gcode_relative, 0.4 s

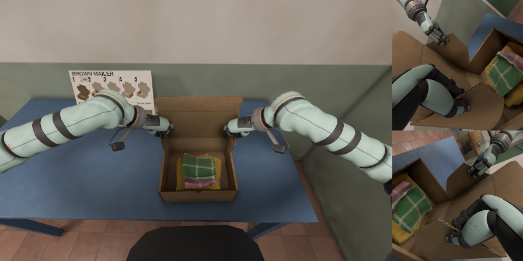R 406 -132 280, 31 -1 -95, 21 98 6, 0, tips 10 25 105, 17 35 103, 4 40 103. L 418 93 281, 30 -1 -95, -13 99 -5, 1, tips 12 -24 105, 19 -35 103, 3 -42 103. Base. Head -2 49. Camera 80 -2 702, 64 -2 -77, -3 -100 0

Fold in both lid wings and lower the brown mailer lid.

T1 G91 G1 X-19.6 Y0.9 Z-17.6 A-0.6 B-7.4 C0.1 S0.3
T2 G91 G1 X-20.1 Y0.7 Z-16.9 A-0.2 B-7.9 C-0.2 S0.4
T2 M100 (thumb) -1.2 0.7 0.1
